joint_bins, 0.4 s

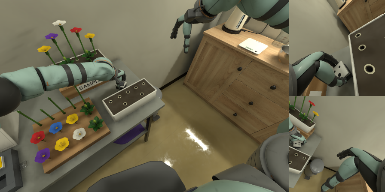R joints 84 88 -51 119 -128 95 -155, 487 -278 326, 0 0 -100, 100 0 0, 81, tips 13 -10 103, 18 89 104, 3 90 105. L joints 92 23 -93 67 80 -44 54, 596 -61 57, 0 0 -100, -81 59 0, 40, tips 13 -13 105, 17 -65 105, 3 -65 105. Torso joints 237. Base. Camera 138 -26 552, 56 -21 -80, -30 -95 4

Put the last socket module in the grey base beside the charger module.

128 128 128 128 128 128 128 255 128 128 128 128 128 128 128 128 128 133 134 133 133 142 125 111 79 128 128 128 128 128 128 128 128 128 128 128 128 128
